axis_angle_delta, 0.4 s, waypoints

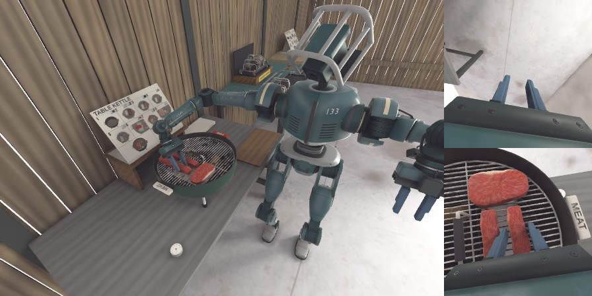R 413 -495 216, 15 53 -84, 99 -2 16, 43. L 391 304 380, 31 0 -95, 1 100 1, 34. Base. Camera 887 82 856, -65 -45 -61, -52 85 -7

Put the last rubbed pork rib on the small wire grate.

right position: -1.0 -0.2 4.6; rotation: 0.55 -0.43 -0.72 0.8
left position: 0.0 0.0 0.0
base: -0.1 0.0 0.0
